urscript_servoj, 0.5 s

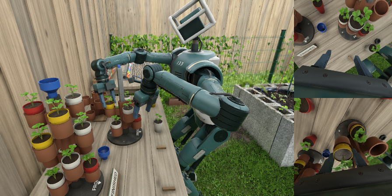R joints 102 -13 -105 38 -54 87 94, 513 117 209, -18 19 -97, -71 -70 -1, 55. L joints 93 87 -74 134 -78 85 4, 338 284 237, 23 -22 -95, -71 -70 -1, 72. Torso joints 299. Base. Camera 341 955 611, -4 -91 -41, -100 5 -2
servoj([1.7793, -0.2350, -1.8320, 0.6615, -0.9411, 1.5188, 1.6440]) # right
rq_move(127) # right
servoj([1.6213, 1.5126, -1.2924, 2.3468, -1.3636, 1.4838, 0.0697]) # left
rq_move(87) # left
set_torso([0.299])
set_base([0.000, 0.000, 0.0000])

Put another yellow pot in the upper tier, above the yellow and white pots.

servoj([1.7751, -0.2334, -1.8342, 0.6649, -0.9431, 1.5129, 1.6442]) # right
rq_move(88) # right
set_base([0.000, 0.000, 0.0001])
